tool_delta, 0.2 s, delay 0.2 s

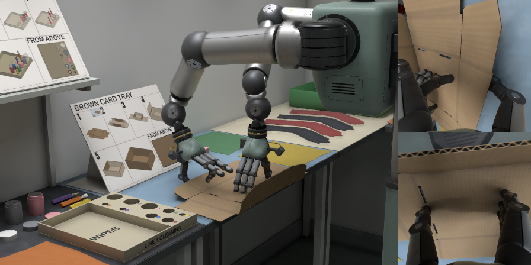R 168 627 1824, -2 100 0, -59 -1 -80, 126, tips 0 -77 145, 23 74 147, 0 74 147, -23 75 146. L 3 625 1799, 37 89 -28, -72 46 52, 39, tips 0 30 130, 23 -101 130, 0 -26 130, -23 -101 130. Base. Camera 646, 0 25 97, 100 1 0

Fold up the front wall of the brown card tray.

R501499510501501500500t500501501i500500500m500500499r500498501 L500500498500500500485t500495497i500498499m500500500r500498499 B500500500
